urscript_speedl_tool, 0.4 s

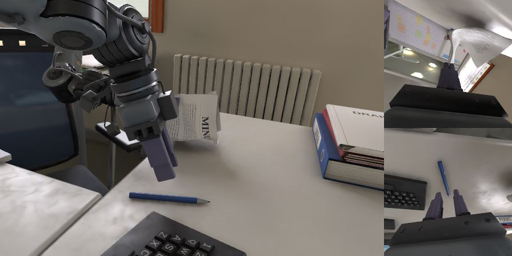R -25 229 411, 35 94 -2, 5 0 100, 28. L -26 185 622, 96 2 -27, 26 25 93, 2. Base. Camera 291, 3 36 93, 100 -7 0

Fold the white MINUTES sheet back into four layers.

speedl(in_tool([0.000, 0.000, 0.000, 0.00, 0.00, 0.00]), a=5) # right
rq_move(178) # right
speedl(in_tool([0.011, 0.035, 0.002, -0.23, 0.13, -0.73]), a=5) # left
rq_move(255) # left
set_base([0.000, 0.000, 0.000])
